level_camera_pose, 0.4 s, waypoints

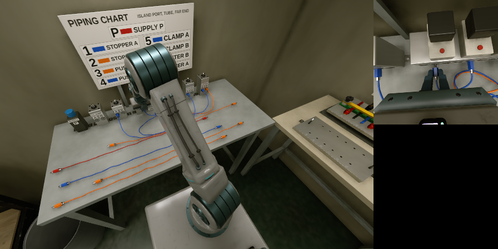R -253 579 624, -17 91 38, 91 -1 42, 13. Base. Head -24 49. Camera 638, 0 76 65, 100 0 0
R437645406483591538591499542013 B500500500 E500500

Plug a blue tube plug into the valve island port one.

R436645408483591538591499542000
